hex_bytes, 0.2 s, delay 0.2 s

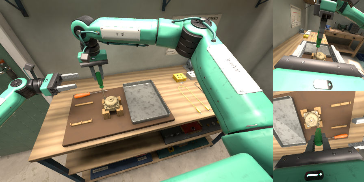R -181 317 442, 0 100 1, -96 0 -28, 21. L -291 323 422, 97 -2 26, 26 0 -97, 75. Base. Camera 582, 0 68 73, 100 0 0

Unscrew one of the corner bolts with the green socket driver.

8077FF7A780B8067CDFFF80080080080080080050D800800800
